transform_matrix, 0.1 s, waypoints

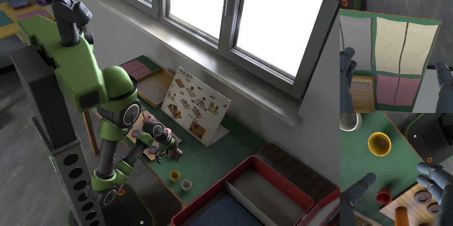R 305 -205 114, -1 1 -100, -84 55 1, 67, tips 0 -43 145, 12 41 147, -12 41 147. L 267 621 225, 0 0 -100, -9 100 0, 126, tips 0 75 145, 12 -74 147, -12 -74 147. Base. Camera -243 -979 1338, 42 59 -69, 81 -58 0
right matrix: -0.545 -0.838 -0.009 0.305 -0.838 0.545 0.005 -0.205 0.001 0.011 -1.000 0.114; gripper: 0.067; thumb: 0.000 -0.043 0.145; index: 0.012 0.041 0.147; middle: -0.012 0.041 0.147
left matrix: -0.996 -0.086 0.000 0.267 -0.086 0.996 -0.002 0.621 0.000 -0.002 -1.000 0.225; gripper: 0.126; thumb: 0.000 0.075 0.145; index: 0.012 -0.074 0.147; middle: -0.012 -0.074 0.147
base: 0.000 0.000 0.000

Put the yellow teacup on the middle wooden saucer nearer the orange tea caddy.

right matrix: -0.562 -0.827 -0.004 0.306 -0.827 0.562 -0.002 -0.255 0.004 0.002 -1.000 0.094; gripper: 0.068; index: 0.012 0.042 0.147
left matrix: -0.996 -0.086 0.001 0.268 -0.086 0.996 -0.001 0.621 0.000 -0.001 -1.000 0.224
